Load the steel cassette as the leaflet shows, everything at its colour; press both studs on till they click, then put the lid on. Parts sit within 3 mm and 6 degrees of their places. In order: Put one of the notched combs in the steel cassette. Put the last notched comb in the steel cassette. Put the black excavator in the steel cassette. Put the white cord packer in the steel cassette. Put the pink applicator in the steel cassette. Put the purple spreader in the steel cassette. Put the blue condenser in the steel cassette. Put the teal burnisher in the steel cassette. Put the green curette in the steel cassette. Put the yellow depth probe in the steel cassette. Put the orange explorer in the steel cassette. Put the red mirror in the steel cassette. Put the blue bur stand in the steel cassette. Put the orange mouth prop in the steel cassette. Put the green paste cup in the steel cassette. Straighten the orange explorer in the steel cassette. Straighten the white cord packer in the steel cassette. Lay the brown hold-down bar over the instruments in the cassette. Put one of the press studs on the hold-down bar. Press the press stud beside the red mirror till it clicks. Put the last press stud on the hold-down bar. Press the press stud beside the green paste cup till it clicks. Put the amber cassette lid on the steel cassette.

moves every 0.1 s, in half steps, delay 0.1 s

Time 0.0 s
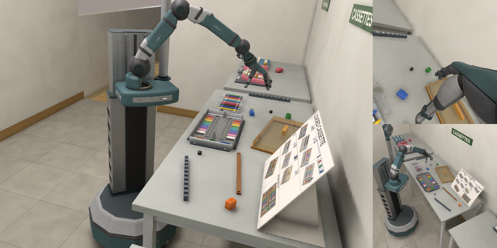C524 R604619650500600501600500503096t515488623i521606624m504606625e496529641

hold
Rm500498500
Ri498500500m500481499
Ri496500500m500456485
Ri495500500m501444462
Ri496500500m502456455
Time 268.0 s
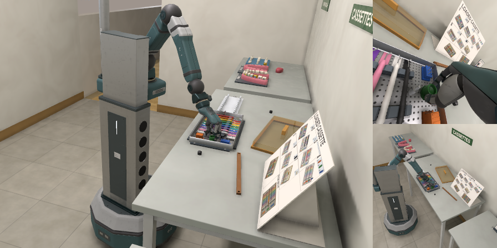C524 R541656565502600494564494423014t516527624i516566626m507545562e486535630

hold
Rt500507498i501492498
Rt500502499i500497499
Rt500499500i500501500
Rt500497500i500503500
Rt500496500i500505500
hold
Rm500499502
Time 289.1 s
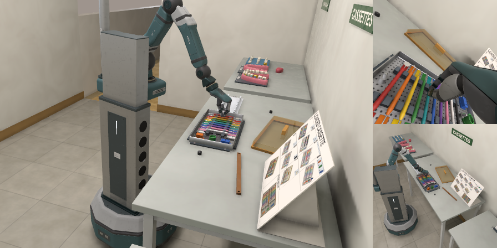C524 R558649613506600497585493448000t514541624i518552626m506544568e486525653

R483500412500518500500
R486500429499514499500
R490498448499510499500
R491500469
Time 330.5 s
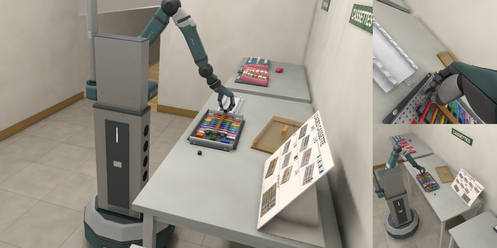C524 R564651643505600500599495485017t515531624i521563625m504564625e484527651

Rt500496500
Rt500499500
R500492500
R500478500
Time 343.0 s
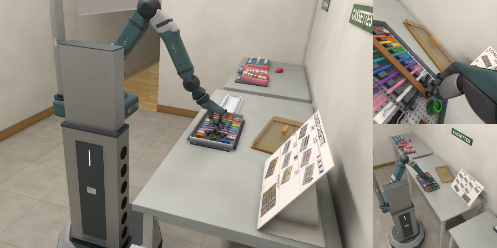C524 R545649577507600499598493480000t516550621i522547623m506548622e465526589

Ri496478487
hold
R499540496t505528483i496479488m500491496
R497528494t504522488i497483491m500494498
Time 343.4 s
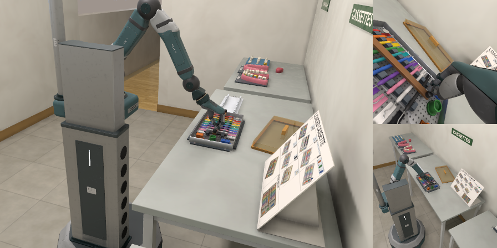C524 R545649577508600499598492480000t515551621i522547624m505548622e465526589

R496512496t504515493i498488494m500497500
R492494497t503507498i498492497m500502504
R493484499t503504498i499493497
R499484499t503498500i500498498m499510506
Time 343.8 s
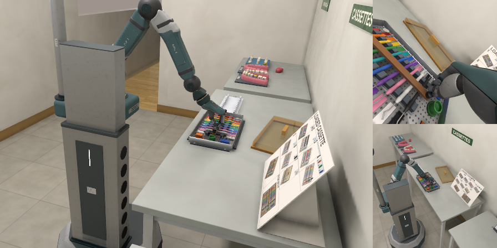C524 R545650576506600499598494479000t513553621i520549624m505542618e464526589

Rt502485503i500510501m499515506
Rt501476504i501517502m498524507
Rt501474504i501517501
Rm499522508
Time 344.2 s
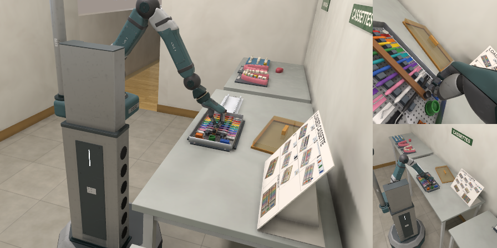C524 R545648576505600499598495479000t514552619i522554624m505543617e462525589

Ri499505500m501510503
Rm501504500
R499502501
R499510501m500501500
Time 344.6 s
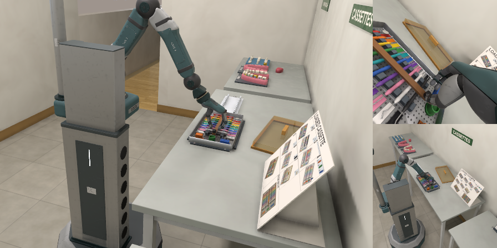C524 R545648576505600499598495479025t515527624i522567626m504566625e462525589

R497516500
R497520500
R496518501
hold
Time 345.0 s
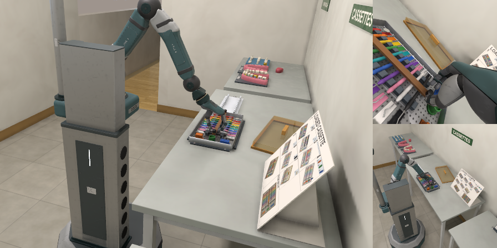C524 R544650576505600499598495479026t515526624i521567626m504567625e464526589

R499504501
hold
Rt500504501i500494500m500495500
hold
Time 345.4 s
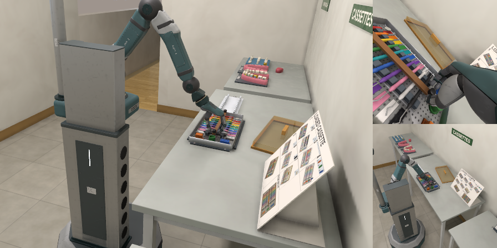C524 R544652577505600499598495479026t515526624i521567626m504567625e465527589

Ri500493500m500495500
Rt500505500i500493500m500494500
Rt500506500i500493500m500495500
Rt500506500i500493500m500494500
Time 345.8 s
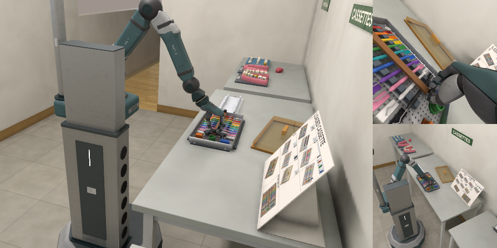C524 R544652577505600499598495479013t515531625i521559626m504561626e465527589

Rt500502499m500498499
Rt500506498i499496498m500497498
Rt501507497i499496497
Rt500506498i499497498
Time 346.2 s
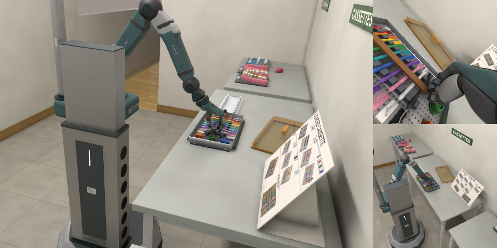C524 R544652577505600499598495479010t515532625i521556626m504559626e465527589

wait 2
R500496500t500505499
R500494500
R500494500
hold
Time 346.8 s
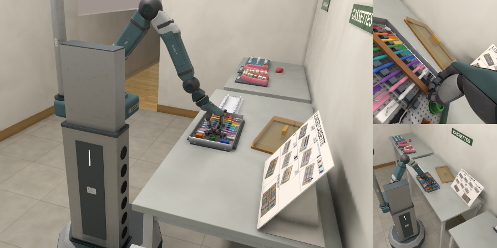C524 R544652577505600499598495480011t515532625i521557626m504560626e465527589

hold
Rt500503499i500498499m500499499
Rt500501500i500501500m500499500
Rt500498500i500503500m500502500
Rt500496500i500505500m500504500
Rt500492500i500511500m500508500
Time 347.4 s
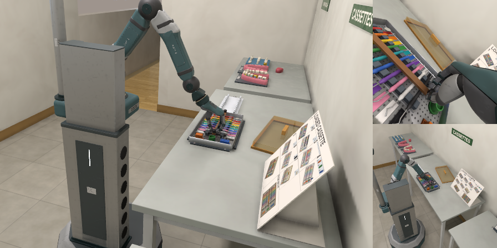C524 R544651577505600499598495479014t515531625i521558626m504561626e465526589

Rt500494500i500509500m500506500
Rt500498500i500506500
Ri500501500
hold
Rm500499500
R500492500
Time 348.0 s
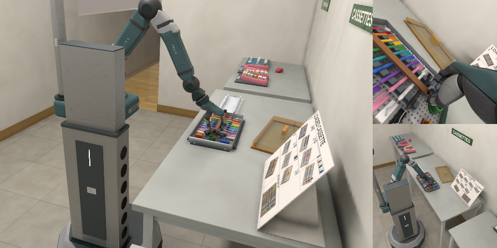C524 R544651577505600499598495479026t515526625i521567626m504567626e465526589

R500476500
R511462494500502500500t500499500i500501500m500501500
R532456487503504500500
R561464479504508501500
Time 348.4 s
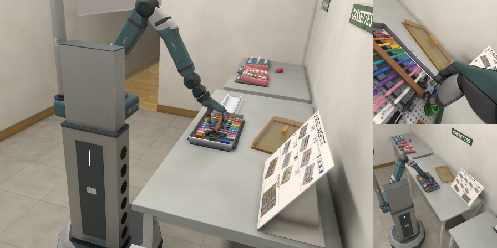C524 R545645576505600499598495479026t515526625i521567626m504567626e462525590

R588482472506510500500
R600496467506510500500
R605500463506510500500
R605500463506510500500
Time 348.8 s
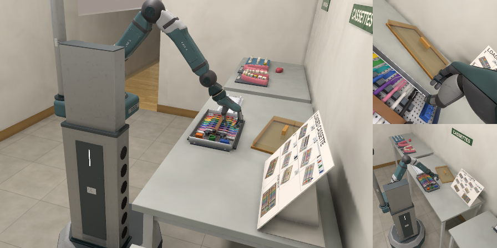C524 R563642570505600503596497472027t515525625i521568626m504568626e468529587

R603500464504510499500
R603500464506510497500
R605500463506510497500
R605500463504510499500
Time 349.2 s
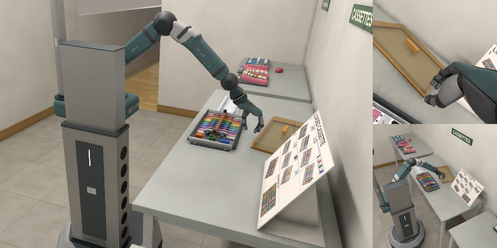C524 R585642562505600507594498465027t515525625i521568626m504568626e481540583

R605502463506508500500
R599500466504508499500
R590500469506508497500
R573500474503508497500
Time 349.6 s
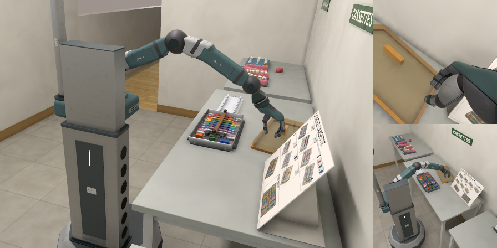C524 R606642555505599511592500460027t515525625i521568626m504568626e494556579

R554502480503504497500
R532500487501502499500
R514500494
hold
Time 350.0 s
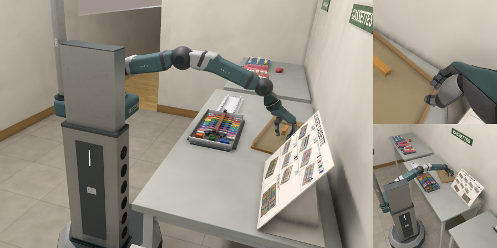C524 R616642552505599513590501457027t515525625i521568626m504568626e501572577

hold
hold
B503500499
B513500497
B527500494
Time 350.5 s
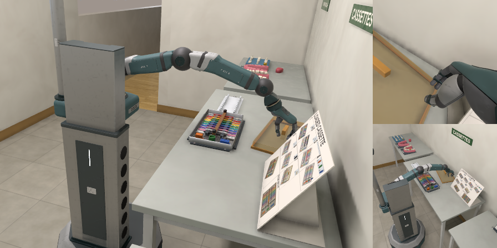C524 R616642552506599513590500457027t515525625i521568626m504568626e501573577

B542500492
B552499489
B559499487
B562499487
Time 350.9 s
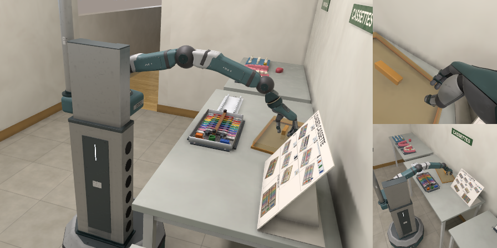C524 R620642562506599512589500455027t515525625i521568626m504568626e506573590

B563499489
B558499489
B550500491
B539500493
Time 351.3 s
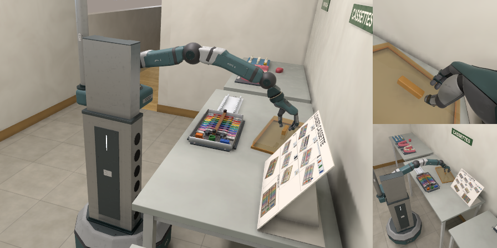C524 R627642579507599512587500452027t515525625i521568626m504568626e514573611

B525500494
B511500496
hold
hold
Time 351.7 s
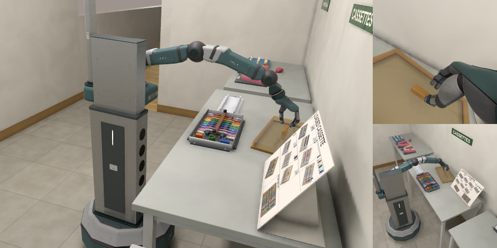C524 R631642587507599512587500450027t515525625i521568626m504568626e518573620

hold
hold
hold
hold
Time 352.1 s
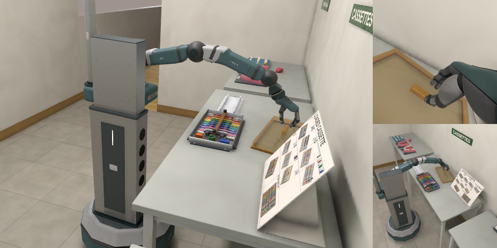C524 R630642587507599512587500450027t515525625i521568626m504568626e518573620

R501512507
R501524513500498500500
R501534510
R500538506
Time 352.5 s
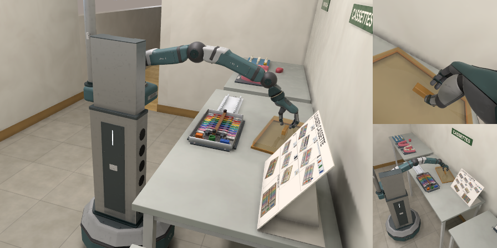C524 R631645588507599512587500451027t515525625i521568626m504568626e518574621

R499534501
R500526500
hold
R500504500
